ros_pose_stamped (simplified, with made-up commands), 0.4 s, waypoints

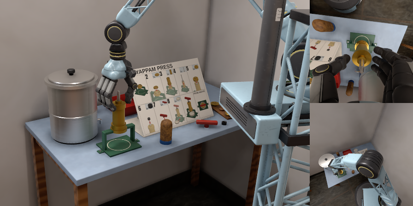R 411 556 203, 0 -1 -100, -48 88 -1, 65, tips 0 -45 176, 30 43 178, 0 44 178, -30 43 178. Camera -955 686 768, 90 -18 -38, -19 -98 3
pose: {position: {x: 0.4112, y: 0.5559, z: 0.2033}, orientation: {x: 0.245, y: -0.969, z: 0.004, w: 0.000}}
gripper: {position: 0.0653}
thumb: {thumb_x: 0.0000, thumb_y: -0.0450, thumb_z: 0.1759}
index: {index_x: 0.0303, index_y: 0.0429, index_z: 0.1778}
middle: {middle_x: 0.0000, middle_y: 0.0436, middle_z: 0.1783}
ring: {ring_x: -0.0303, ring_y: 0.0432, ring_z: 0.1783}

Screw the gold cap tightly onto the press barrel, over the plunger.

pose: {position: {x: 0.4120, y: 0.5561, z: 0.2033}, orientation: {x: 0.246, y: -0.969, z: 0.003, w: 0.002}}
gripper: {position: 0.0624}
thumb: {thumb_x: 0.0000, thumb_y: -0.0430, thumb_z: 0.1759}
index: {index_x: 0.0303, index_y: 0.0424, index_z: 0.1786}
middle: {middle_x: 0.0000, middle_y: 0.0416, middle_z: 0.1783}
ring: {ring_x: -0.0303, ring_y: 0.0412, ring_z: 0.1783}
